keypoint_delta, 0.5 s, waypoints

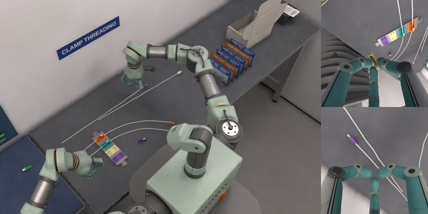R -107 1266 1061, -3 100 3, -43 2 -90, 13, tips 0 -14 133, 13 7 133, -13 8 133. L -235 1200 594, 38 85 36, -68 0 73, 10, tips 0 14 147, 10 -8 146, -10 -8 146. Base. Camera 1368, 1 81 59, 100 -2 0

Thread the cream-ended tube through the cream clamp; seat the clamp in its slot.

R496604505508500495505499486t500500500i499500500m500500500 L500500500507500493493500507t500495497i498503499m501503499 B500500500
